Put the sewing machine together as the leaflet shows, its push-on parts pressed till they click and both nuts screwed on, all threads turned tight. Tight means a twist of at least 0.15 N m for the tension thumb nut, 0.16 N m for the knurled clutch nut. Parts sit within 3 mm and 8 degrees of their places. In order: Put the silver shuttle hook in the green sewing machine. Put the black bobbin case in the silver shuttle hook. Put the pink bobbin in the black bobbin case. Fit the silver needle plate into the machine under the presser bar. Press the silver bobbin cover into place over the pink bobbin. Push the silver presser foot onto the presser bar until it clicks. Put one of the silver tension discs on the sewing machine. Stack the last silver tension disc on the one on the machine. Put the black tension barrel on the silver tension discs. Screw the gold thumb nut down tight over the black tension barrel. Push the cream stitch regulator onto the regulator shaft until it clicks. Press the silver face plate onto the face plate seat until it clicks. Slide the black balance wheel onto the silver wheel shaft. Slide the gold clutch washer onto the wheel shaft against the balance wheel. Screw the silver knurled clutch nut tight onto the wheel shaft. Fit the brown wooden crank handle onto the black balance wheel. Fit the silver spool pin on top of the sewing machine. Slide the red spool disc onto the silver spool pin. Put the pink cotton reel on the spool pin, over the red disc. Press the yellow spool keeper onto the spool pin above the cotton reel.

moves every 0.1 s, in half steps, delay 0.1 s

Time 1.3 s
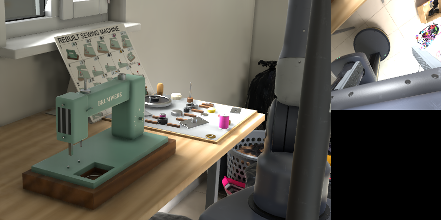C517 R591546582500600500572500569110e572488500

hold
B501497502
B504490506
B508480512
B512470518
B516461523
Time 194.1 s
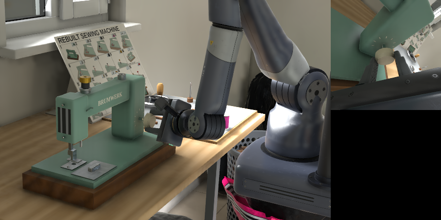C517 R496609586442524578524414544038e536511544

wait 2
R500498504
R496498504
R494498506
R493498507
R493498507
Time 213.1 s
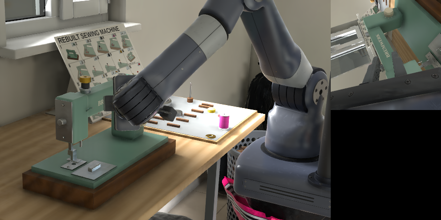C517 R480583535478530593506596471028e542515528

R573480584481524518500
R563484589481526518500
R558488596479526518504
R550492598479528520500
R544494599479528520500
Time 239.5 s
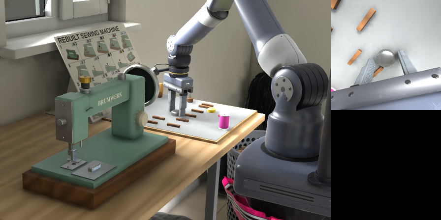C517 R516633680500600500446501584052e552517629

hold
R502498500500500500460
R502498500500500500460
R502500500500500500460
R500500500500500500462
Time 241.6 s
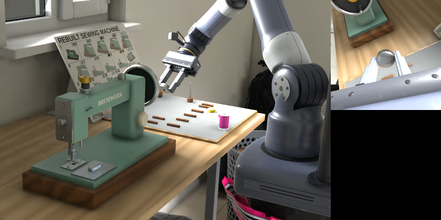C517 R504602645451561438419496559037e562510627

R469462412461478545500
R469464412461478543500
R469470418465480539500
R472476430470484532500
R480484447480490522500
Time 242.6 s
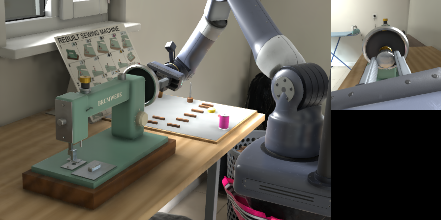C517 R492590615455500411414474543037e548521630

R502498498
R500500496
R499500492
R497498490500502502500
R497498490
R497498490
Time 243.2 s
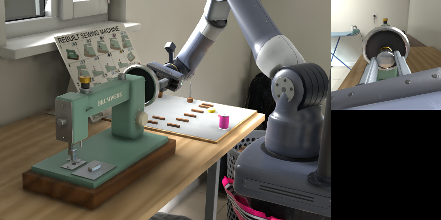C517 R492590614455500411414474544037e547520629

R495498488
R495498488
R497498490
R499498492
R500500494
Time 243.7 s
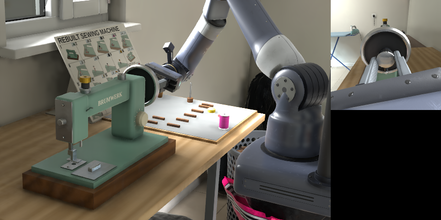C517 R490590611455500411414474544037e546520628

R500500496
hold
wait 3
R500500496490500481500
R500500496472500448500
R500500496460502425500
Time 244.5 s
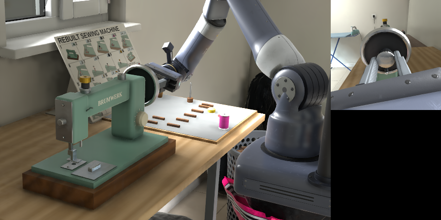C517 R490590611455500411413480544037e546520628

R500500496457502417500
R500500496455500417500
R500500496455502417500
R500500496457502417500
R500500496457500417500
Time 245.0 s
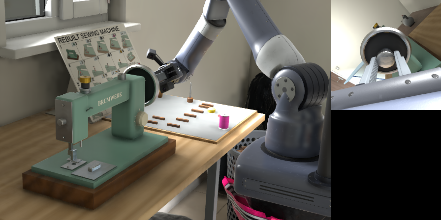C517 R490590611454499411428559536037e546520628

R500500496457500417500
R498500496460500425500
R498500496472500446500
R498500496481500465500
R498502496484500471500
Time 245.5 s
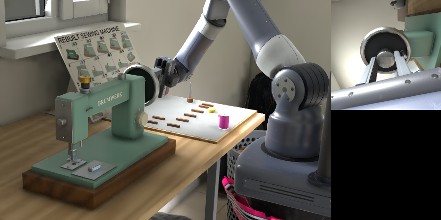C517 R490590611455500411481598510037e546520628

R498502496484502471500
R498502496486502471500
R498502498486500473500
R498502496479500464500
R498502496469500440500
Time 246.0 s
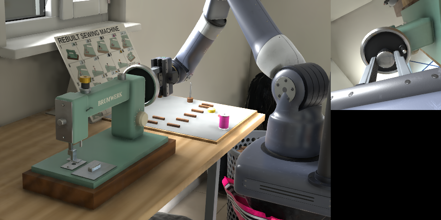C517 R490590611455500411510599494037e546520628

R498502496460500423500
R498502496457502417500
R500502496457502417500
R500502498455502417500
R500502496455502417500
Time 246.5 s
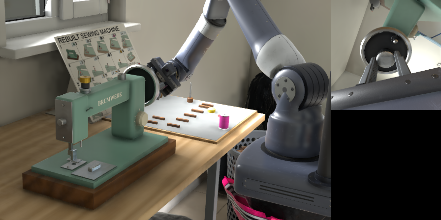C517 R490590611455500411569564465037e546519627

R500502496455502417500
R500502496455502415500
R500502496455502417500
R500502496457502417500
R500502496457500417500
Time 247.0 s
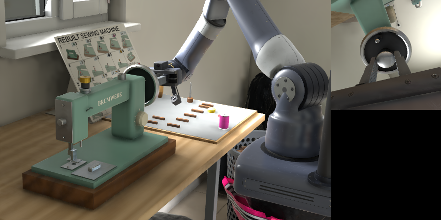C517 R490590611455499411588482456037e546520628

R500502496457500417500
R500502496455500415500
R500502496455500415500
R502502496457500417500
R502502496457500417500
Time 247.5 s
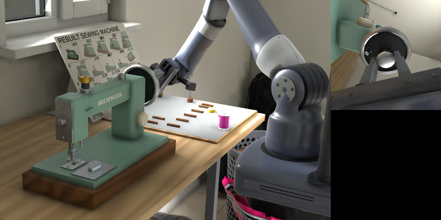C517 R490590611454499411551418475037e546520628

R502502496455500417500
R500502496455500417500
R500502496455500417500
R500502496455500417500
R500500496469500442500
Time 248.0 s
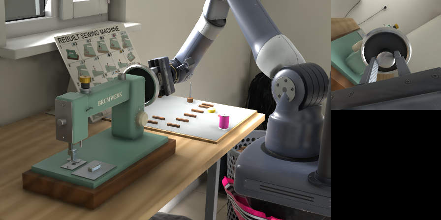C517 R490590611454500411469406516037e546520627

R500500496486500475500
R500500496496500494500
hold
R502498498500500500500
hold
hold
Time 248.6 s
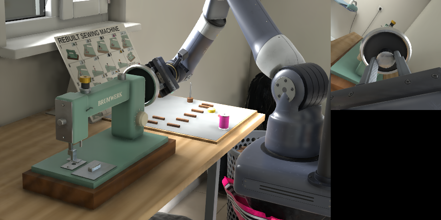C517 R490590611455500411446421528037e546520627

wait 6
R502498498500500500510
R502498498500500500507
hold
R502500500
R502500500507500515500
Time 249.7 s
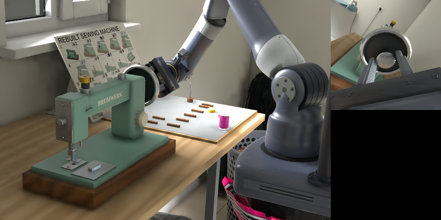C517 R490590610455500411446421528044e546519627

R500500498526500552500
R500502496543500581500
R500500498549500592500
R502500500550500594500
R502498500552500596500
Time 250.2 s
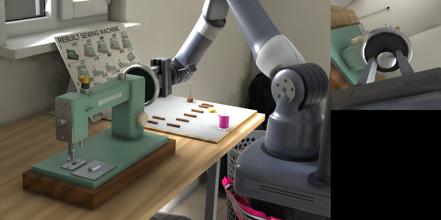C517 R490590610454500411503400499044e546520627

R502498498552500594500
R502500498550500594500
R502500500550500596500
R502498500552500596500
R502498500552500596500
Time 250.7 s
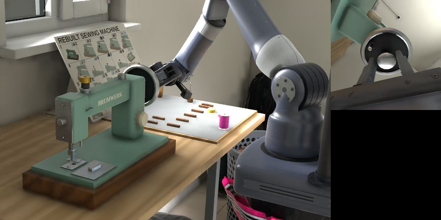C517 R490590610454500411577451460044e546520627

R502500500550498594500
R500500500550498594500
R502498498552500596500
R502498498550500594500
R502498500550500596500
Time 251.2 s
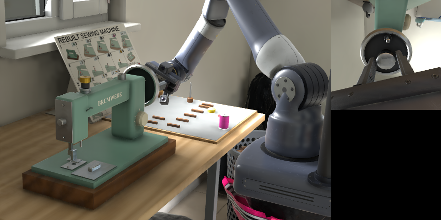C517 R490590610454500411578548460044e546520627

R502500500550500594500
R502500500552500596500
R502498498552500596500
R502498498552500594500
R502500500552500594500
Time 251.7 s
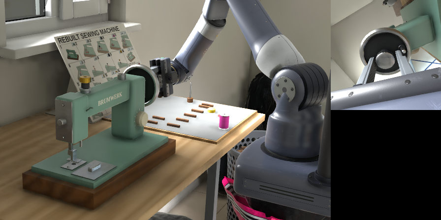C517 R490590610454499411504600497044e546520627

R500500500552498596500
R500498500550498594500
R502498498550500594500
R502498500550500594500
R502500500552500596500
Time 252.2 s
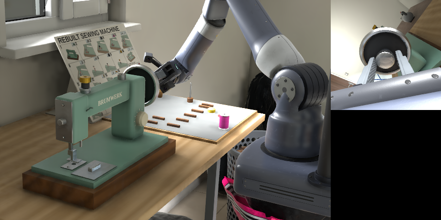C517 R490590610454500411427557537044e546520627

R502500500552500596500
R502498498550500594500
R502498498542500579500
R502500500523500542500
R502500500
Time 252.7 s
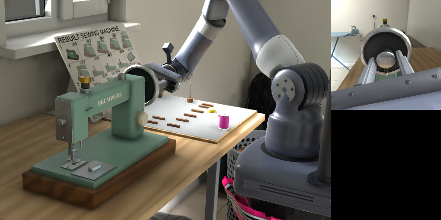C517 R490590610454500411414474544044e546520627

R502498500500500502500
R502498498500500500460
R502498498500500500460
R500498500500500500461
hold
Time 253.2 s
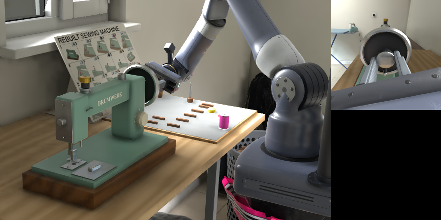C517 R490590610454500411416468543037e546520627

R502500498493500485500
R502500498472500448500
R502500498455500417500
R502500498451500408500
R502500500451500408500
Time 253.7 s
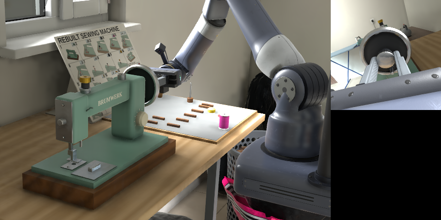C517 R490590610454500411411507545036e546520627

R500500500450500404500
R500500500448500404500
R500500500450500406500
R500500500450500406500
R500500500450500406500
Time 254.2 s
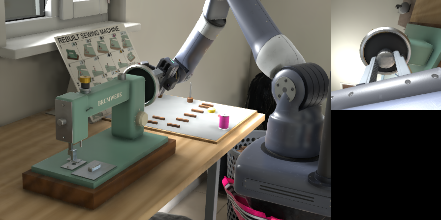C517 R490590610455500411458588521036e546520627

R500500500450502406500
R500502500448502404500
R500502500448502404500
R500502500450500406500
R502502500450500404500
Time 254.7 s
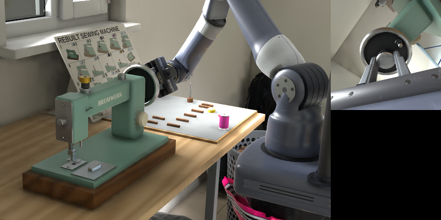C517 R490590610454500411544587477036e546520627

R502500500448500404500
R502500500448502404500
R502500500450502406500
R502500500450502406500
R502500500448502404500
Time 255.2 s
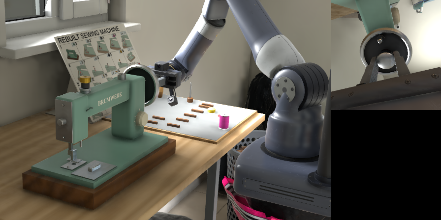C517 R490590610455500411589493455035e546520627

R500500500455502415500
R500500500469502438500
R500500500479500460500
R500500500483500467500
R500500500484502469500
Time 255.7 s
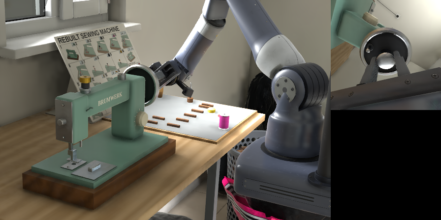C517 R490590610455499411566433467035e546520627

R500500500484502469500
R500500500479500458500
R500500500467500434500
R500500500455500415500
R500502500451500408500
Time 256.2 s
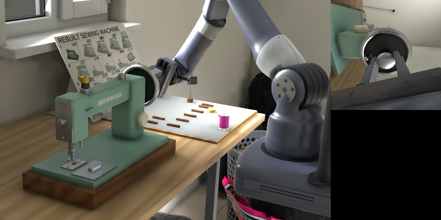C517 R490590610455500411524404488035e546520627

R500502500448500404500
R500502500450502404500
R500502500457502419500
R500502500476500456500
hold
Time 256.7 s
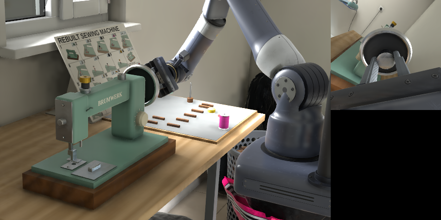C517 R490590610455500411447419527035e546519627

hold
R500500500500500500500
hold
hold
hold
R500500500500500500500
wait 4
R502500500500500502510
R502500500500500502509
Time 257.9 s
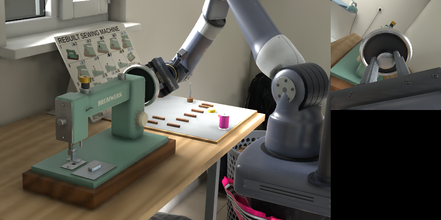C517 R490590610455499411445422528035e546520627

hold
hold
R500498498512500519500
R500500500531502556500
R502502500545500585500
